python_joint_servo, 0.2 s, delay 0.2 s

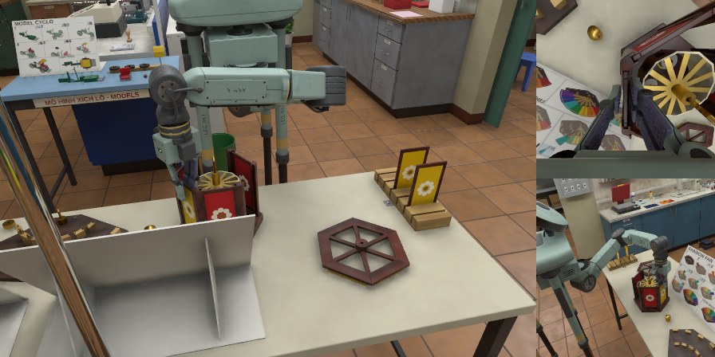R joints -29 108 74 110 68 98 67, 606 -218 156, 1 0 -100, -47 88 0, 14. Torso joints 600. Base. Camera 1348 -186 644, -82 18 -54, 23 97 -3
arm.servo_j([-0.499, 1.885, 1.300, 1.912, 1.189, 1.706, 1.169])
arm.gripper.move(0.014)
torso.move(0.600)
base.move(0.000, 0.000, 0.000)

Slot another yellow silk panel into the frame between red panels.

arm.servo_j([-0.524, 1.964, 1.183, 1.815, 1.082, 1.811, 1.193])
